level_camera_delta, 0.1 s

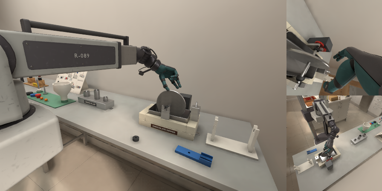R 166 183 706, 45 74 -51, 74 1 68, 81, tips 15 -1 122, 24 95 122, 6 96 123, -9 31 78, -18 32 70. Base. Camera 416, 1 31 95, 100 -3 0

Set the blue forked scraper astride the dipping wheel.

R505499495503519502503t500499500i500501500m500501500r500500500l501499500 B500500500
